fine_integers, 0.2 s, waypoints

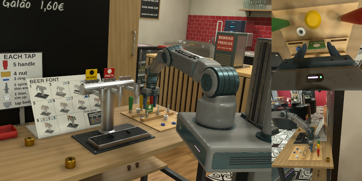R 168 -694 60, 0 0 -100, -85 -53 0, 72. Base. Camera 531 971 581, -15 -96 -24, -99 14 6
16759,-69385,5991,27506,-15174,13,7191,0,0,0

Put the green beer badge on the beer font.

16810,-69448,5982,27497,-15169,31,7191,-6,-3,-3
